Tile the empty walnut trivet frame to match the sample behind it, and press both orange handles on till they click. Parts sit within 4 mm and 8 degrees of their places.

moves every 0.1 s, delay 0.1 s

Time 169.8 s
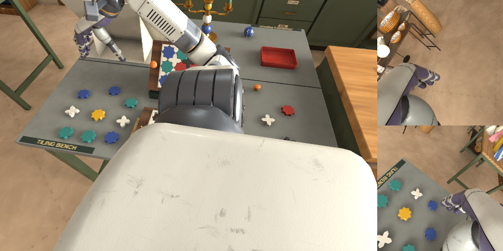C557 R440585366500600500402500517096t515488623i521606624m504606625r487607622l472604602e525591361 L362574263500600500598500483096t515512623i521394624m504394625r487393622l472396602e414581205 E420557

hold
B500500498
B500500493
B500500485
B500500477
B500500470
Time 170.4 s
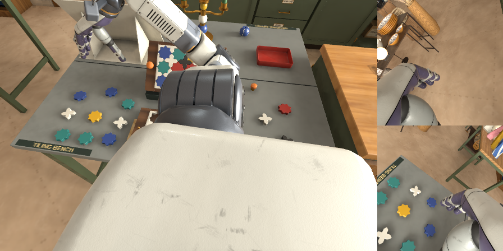C557 R440585366500600500402500517096t515488623i521606624m504606625r487607622l472604602e524591361 L362574263500600500598500483096t515512623i521394624m504394625r487393622l472396602e414581204 E420557

B500500463
B500500456
B500500450
B500500444
B500500439
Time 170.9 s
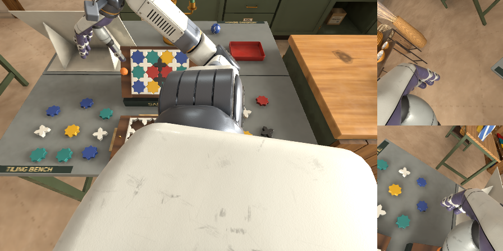C557 R440585366500600500402500517096t515488623i521606624m504606625r487607622l472604602e522591361 L362574263500600500598500483096t515512623i521394624m504394625r487393622l472396602e414581203 E420557

B500500433
B500500429
B500500426
B500500422
B500500418
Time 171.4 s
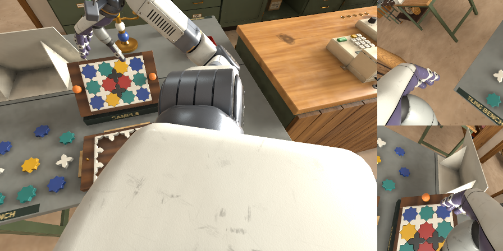C557 R440585366500600500402500517096t515488623i521606624m504606625r487607622l472604602e521591361 L362574263500600500598500483096t515512623i521394624m504394625r487393622l472396602e414581202 E420557

B500500416
B500500416
B500500415
B500500414
B500500414
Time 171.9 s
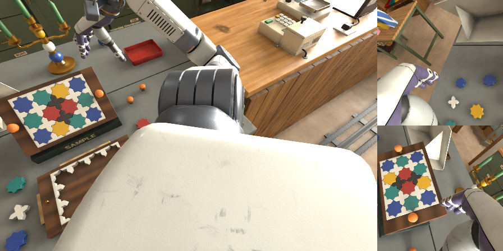C557 R440585366500600500402500517096t515488623i521606624m504606625r487607622l472604602e521592361 L362574263500600500598500483096t515512623i521394624m504394625r487393622l472396602e415581202 E420557

B500500417
B500500419
B500500421
B500500425
B500500428
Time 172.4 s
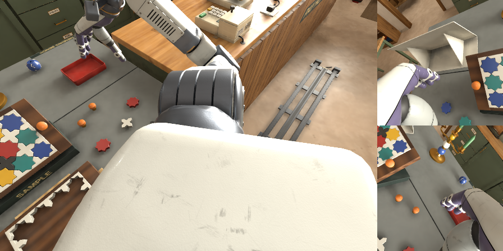C557 R440585366500600500402500517096t515488623i521606624m504606625r487607622l472604602e521592361 L362574263500600500598500483096t515512623i521394624m504394625r487393622l472396602e414581202 E420557

B500500433
B500500437
B500500443
B500500449
B500500455
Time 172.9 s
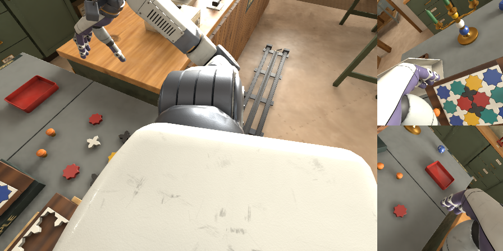C557 R440585366500600500402500517096t515488623i521606624m504606625r487607622l472604602e522592361 L362574263500600500598500483096t515512623i521394624m504394625r487393622l472396602e414581203 E420557

B500500462
B500500469
B500500477
B500500484
B500500491
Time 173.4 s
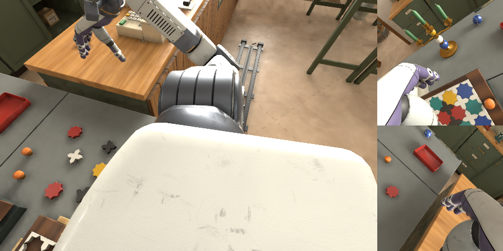C557 R440585366500600500402500517096t515488623i521606624m504606625r487607622l472604602e524591361 L362574263500600500598500483096t515512623i521394624m504394625r487393622l472396602e414581204 E420557

hold
hold
hold
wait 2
E506500
E524500
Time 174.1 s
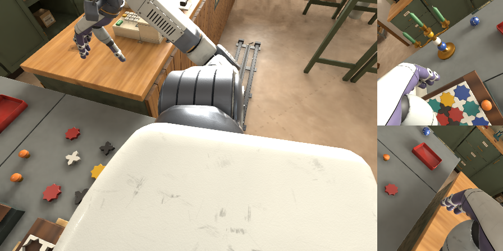C557 R440585366500600500402500517096t515488623i521606624m504606625r487607622l472604602e525591361 L362574263500600500598500483096t515512623i521394624m504394625r487393622l472396602e414581205 E420557

E552500
E584500
E614500
E637500
E654500
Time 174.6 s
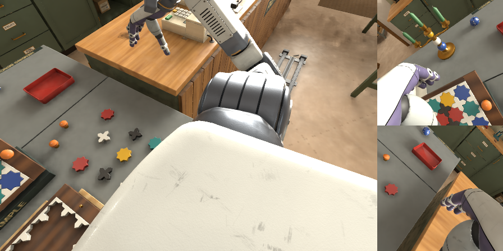C557 R483585378500600500411500546096t515488623i521606624m504606625r487607622l472604602e562591349 L377574304500600500589500454096t515512623i521394624m504394625r487393622l472396602e409581232 E437557

E663500
E662500
E652501
E633501
E607500
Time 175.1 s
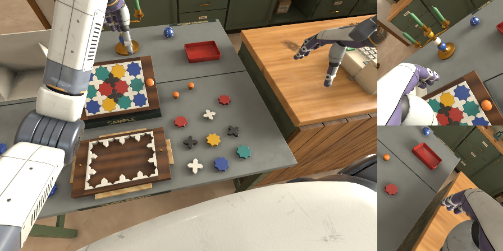C557 R597585345500600500475500597096t515488623i521606624m504606625r487607622l472604602e628591266 L471574373500600500525500403096t515512623i521394624m504394625r487393622l472396602e439581302 E485557

E576500
hold
hold
hold
hold
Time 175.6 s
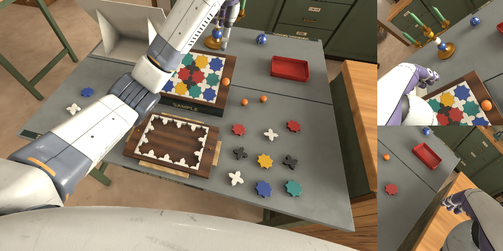C558 R633585300500600500514500599096t515488623i521606624m504606625r487607622l472604602e631591215 L528574374500600500486500401096t515512623i521394624m504394625r487393622l472396602e471581321 E508557

hold
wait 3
Ri499500500m500490500r500497501
Ri497500500m500466493r500476499l501488505
Ri495500500m501445471r501442481l504457504
Ri495500500m502450457r502439455l507437481
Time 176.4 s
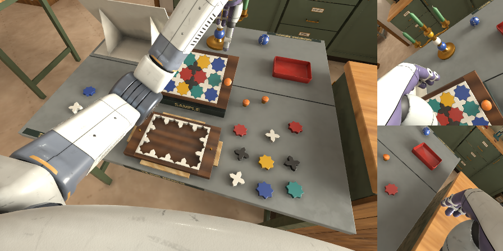C558 R634585298500600500515500599096t515488623i520606624m504594625r487600623l472602603e631591214 L529574374500600500485500401096t515512623i521394624m504394625r487393622l472396602e472581321 E508557

Rm502472461r503460449l506449456
Rm501491479l503476456
Rm501497493l501498474
Rm500499494l500500494
Rr500501496l500501497
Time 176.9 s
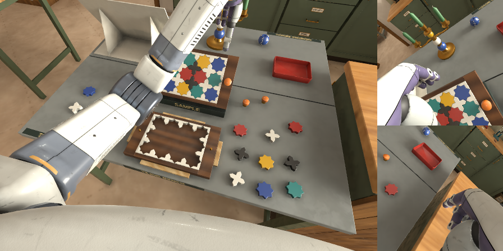C558 R634585298500600500515500599072t515488623i515605624m506544579r490539570l479538563e631591214 L529574374500600500485500401096t515512623i521394624m504394625r487393622l472396602e472581321 E508557

Rl500500498
hold
Li499500500m500508500r500503501
Li497500500m500530494r500525500l501510505
Li495500500m501553474r501555484l504540505
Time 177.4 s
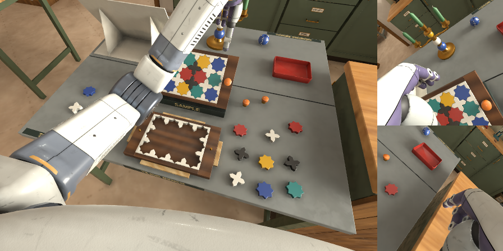C558 R634585298500600500515500599072t515488623i515605624m506543574r490540566l479539560e631591214 L529574374500600500485500401096t515512623i521394624m504395625r487394622l472396602e472581321 E508557

Li495500500m502552453r502560458l507562484
Lm502532456r502540446l506553457
Ll503526455
Lm501501492l500503472
Lm500500498r501500495l500500493
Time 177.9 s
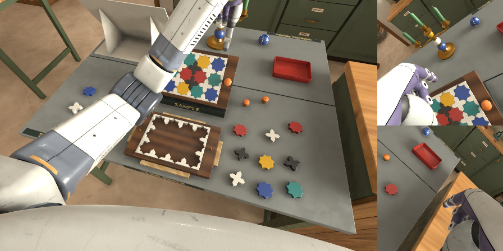C558 R634585298500600500515500599072t515488623i515605624m506543574r490540566l479539560e631591214 L529574374500600500485500401072t515512623i515395624m506457575r490460569l478462566e472581321 E508557

Ll501500498
Lr500500499l501500498
R499501500t500506502i500488502 L499500500t500493502i500512502
R495504502500502499500t500512501i500483498 L493499498501499502500t500488501i500517498e491498504
R489510505500505498500i500484497 L485499496502498504500t500489501i500516497l500500499e481495508
R481516510500508497500t500511499i500487487 L474499493503496506500t500489499i500513488e469492511
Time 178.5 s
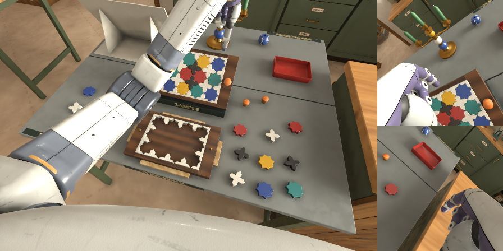C558 R632586299501600500517500599056t515496625i515591624m506543574r490540566l479539560e630591214 L527573374498600501486501401056t515504625i515409624m506456575r490460566l479461560e470581322 E508557

R475522513499510496500t500509495i501489485 L464500491503495508500t500491495i501511485e449478517
R469528515499513494500t500511489i500495491 L455503491503495510500t500489488i500505491e432464519
R466531517500514494500t501512484i501497494 L450508492502495511500t500488483i500503493e432461513
R466532517500514494500t500508490i499501500e513481515 L450513493502496509500t500493490i499499500e440471504
R470531516500513495500t500504501i501494496m500500499r500500499l500500499e511487525 L454515496501497508500t499496501i501507496m500500499r500499499l500500499e448479497
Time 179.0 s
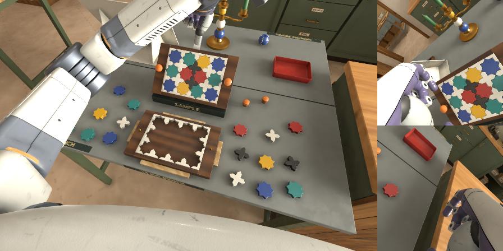C558 R618600306509600498538499593032t516513612i516578609m506543574r490540566l479539560e632590215 L506575370481598507494506400033t516486611i516422609m506456575r490460566l479461560e444569329 E508557

R471533516499513495500t500501499i500499499m500501500r499500500l501500500e496514538 L455519500500499506500t500499499i500501499m500500499r500499500l501500500e448481493
R469535518499514495500t500503499i501496499m500500499r500500499l500500499e482536546 L454523503499501505500t500496499i501504499l500500499e448485488
R466536520499514494500t500499495i500502500m500500501r500500501l500500501e473542548 L452528507499502503500t500501496i499497500m500500501r500500501l501500500e450497483
R467536520499513494500t499500500i500498499m500499500r501500500l500501500 L454530510499504502500t500501501i500501499m500501500
R468537521500512494500t500500497i499502500m500500501r500500501 L456532513498505500500t501501497i500498500m500500501
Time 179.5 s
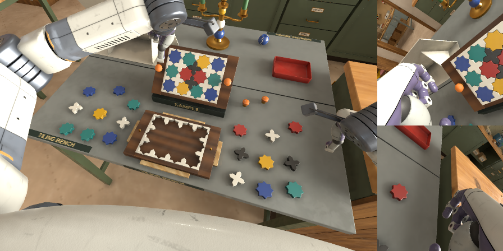C558 R604615314517598494557495582028t516517610i516575608m506544574r490540565l479539559e628598234 L484586370472596507494506400028t515483609i516425608m506456574r490459566l479461559e416561325 E508557

R470537522500512495500e460535532 L459533514498506499500
R474537523500511496500e460530528 L461534516498507498500
R478538526500509496500i500501500l500499500 L461536518498509497500
R492532530500503499500 L462536520497509496500
R509524532501496502500 L464536521497509496500
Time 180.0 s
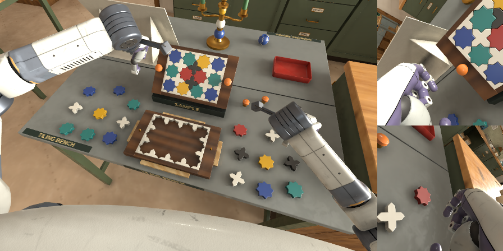C558 R589637328524596489573490568029t516517607i516577608m506544575r490540566l479539560e609614251 L460606379476597506480501402029t517484607i516423608m506456575r490460566l479461559e396567312 E508557

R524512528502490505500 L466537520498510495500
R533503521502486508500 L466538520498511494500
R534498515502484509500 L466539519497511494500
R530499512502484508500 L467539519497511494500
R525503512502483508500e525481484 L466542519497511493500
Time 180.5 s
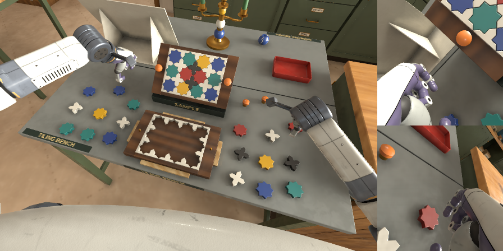C558 R602641340515599494558495581029t516517607i516577608m506544575r490540566l478539560e614611250 L442626390485599504462498408029t517484607i516423608m506456575r490460566l479461559e387571302 E508557

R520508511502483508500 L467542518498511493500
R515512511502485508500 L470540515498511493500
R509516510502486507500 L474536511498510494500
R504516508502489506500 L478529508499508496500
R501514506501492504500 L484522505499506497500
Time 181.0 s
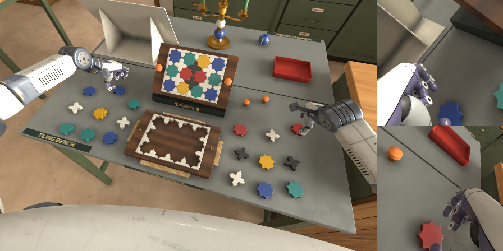C558 R609646346504600499536500593029t516517607i516577608m506544575r490540566l478539560e622604244 L428644397497600501446499416029t517484607i516423608m506456575r490460566l479461559e389578302 E508557

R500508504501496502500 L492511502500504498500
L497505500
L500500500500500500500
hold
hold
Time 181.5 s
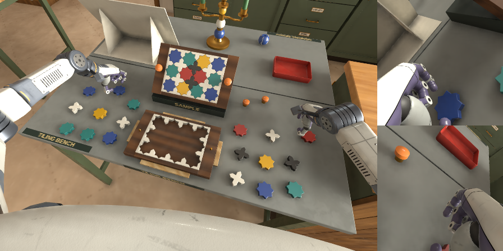C558 R609650348501600500529500596029t516517607i516577608m506544575r490540566l478539560e622604244 L424650398500600500441500419029t517484607i516423608m506456575r490460566l479461559e392581303 E508557

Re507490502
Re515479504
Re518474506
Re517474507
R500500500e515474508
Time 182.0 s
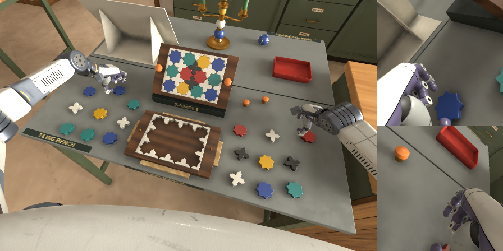C558 R609651348501600500530499596029t516517607i516577608m506544575r490540566l478539560e627597245 L424651398500600500441500419029t517484607i516423608m506456575r490460566l479461559e392581303 E508557

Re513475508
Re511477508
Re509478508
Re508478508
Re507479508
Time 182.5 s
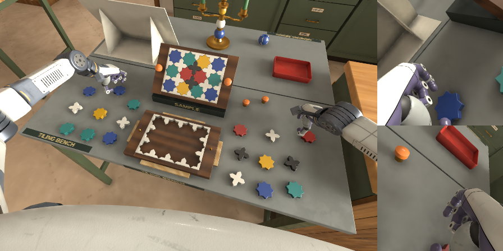C558 R609651348501600500530499596029t516517607i516577608m506544575r490540566l478539560e633585249 L424651398500600500441500419029t517484607i516423608m506456575r490460566l479461559e392581303 E508557

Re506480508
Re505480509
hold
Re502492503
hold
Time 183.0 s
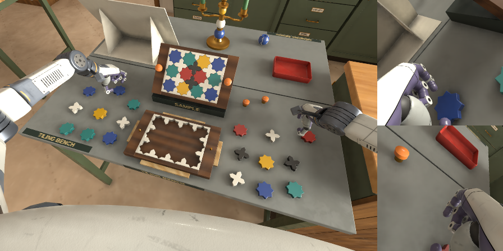C558 R609651348501600500530499596029t516517607i516577608m506544575r490540566l478539560e636575253 L424651398500600500441500419029t517484607i516423608m506456575r490460566l479461559e393581303 E508557

hold
hold
R501494499500499500500 L501504500t499502501i499498501
R502488497 L501508499
R508483491500498500500 L501510499t499501501
R514484484500497501500 L500510499
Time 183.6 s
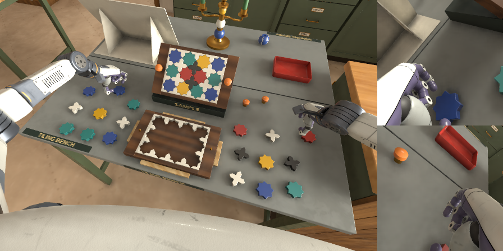C558 R609648347501600500529499596029t516517607i516577608m506544575r490540566l478539560e637573252 L424652398500600500441500419031t516485607i516421609m506456575r490460566l479461559e393582303 E508557

R519496479500496501500 L500509499
R519509478500496501500 L500508500
R514517484499497500500
R507516493
R502511498
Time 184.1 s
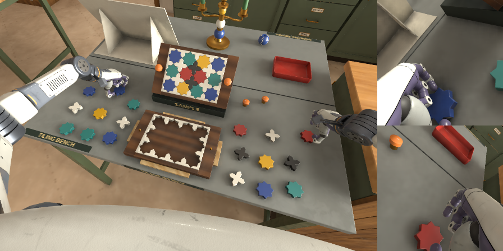C558 R617648338500600500523500597029t516517607i516577608m506544575r490540566l478539560e641567243 L424656398500600500441500419032t515485608i516421609m506456575r490460566l479461559e395584304 E508557

L499500500
hold
hold
R500504500500499500500t500498501i500501501
R500508500
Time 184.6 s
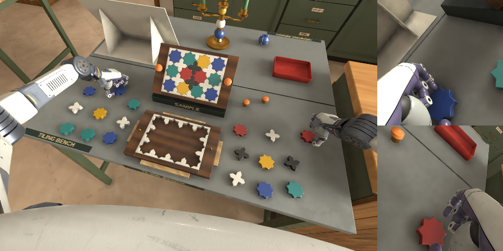C558 R618650337500600500523500597029t516517607i516577608m506544575r490540566l478539560e641568243 L424656398500600500441500419032t515485608i516421609m506456575r490460566l479461559e395584303 E508557

R500511500500499500500
R500511500
R500509500
R500507500
R500504500
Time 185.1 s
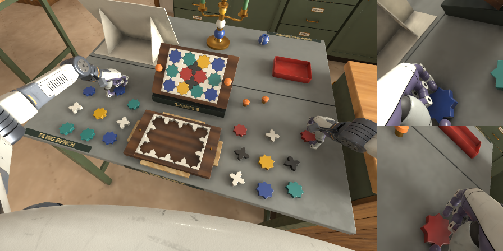C558 R618655337500600500521500598031t516515608i516578609m506544575r490540566l478539560e640570244 L424656398500600500441500419032t515485608i516421609m506456575r490460566l479461559e394584303 E508557

hold
hold
Rt500504499i500496499
hold
hold
Rt501505500i501497500
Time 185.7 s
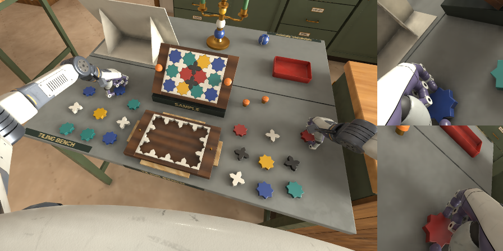C558 R618656337500600500521500598027t516518607i516576608m506544575r490540566l478539560e640571244 L424656398500600500441500419032t515485608i516421609m506456575r490460566l479461559e395584303 E508557

Rt500503499i500496499m500500499r500500499
Rt501510497i502490496m500500497r500500497l501501498
Rt501516495i503484493
Rt501518495i503483493m500500497r500500497l501501497
R500499500t501518494i503482493m500500497r500500497
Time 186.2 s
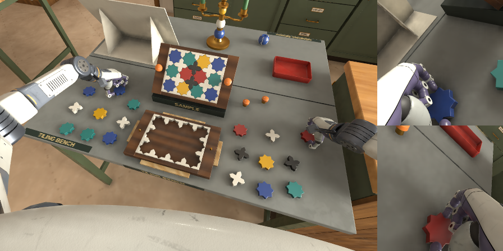C558 R618656337500600500521500598025t516519607i516575608m506544573r490540565l479539558e640571244 L424656398500600500441500419032t515485608i516421609m506456575r490460566l479461559e395584303 E508557

R499493500m500500497r500500497l500500498
R498485500m500500497r500500497l500500498
R492474500500498500500m500500497r500500497l500500498
R483468500500495500500
R468473500500492500500m500500497r500501497l500501498
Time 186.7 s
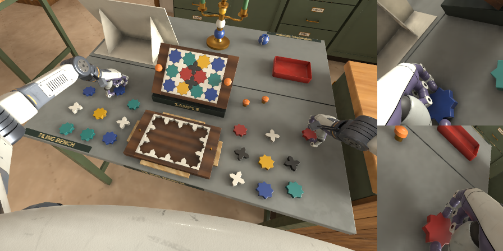C558 R616650337500600500521500598025t517519607i517575608m506544568r490540560l479540555e640569243 L424656398500600500441500419032t515485608i516421609m506456575r490460566l479461559e394584303 E508557

R454484499500489500500
R445493499500487500500m500500497l500501498e496505515
R444498498500486501500
R444499499500486501500m500501498r500501499l500501498
R443500498500486500500
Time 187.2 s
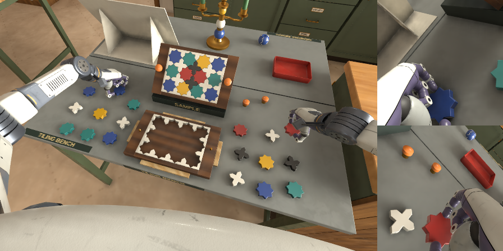C558 R596642337500600500504500600025t517519607i517575608m506544564r490541557l478541552e639569247 L424656398500600500441500419032t515485608i516421609m506456575r490460566l479461559e395584303 E508557

R443500498500486500500
R443500498500486500500r499501499e486514527
R443500499500487500500e484513530
R443500499500486500500
R443500499500486501500
